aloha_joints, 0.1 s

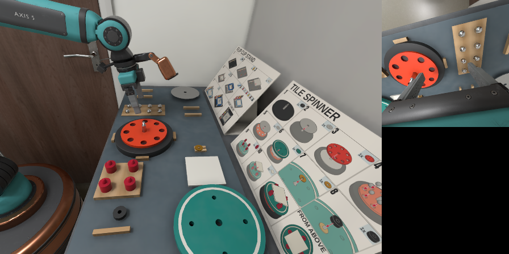R joints 17 -2 103 -1 68 3, 647 -182 103, 19 -7 -98, 34 94 0, 105. Base. Camera 526 -763 422, 41 69 -59, 88 -46 7
[0.298, -0.043, 1.790, -0.010, 1.193, 0.051, 0.95, 0.000, 0.000, 0.000]

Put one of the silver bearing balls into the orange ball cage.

[0.213, 0.009, 1.755, -0.007, 1.346, 0.143, 0.95, 0.000, 0.000, 0.000]
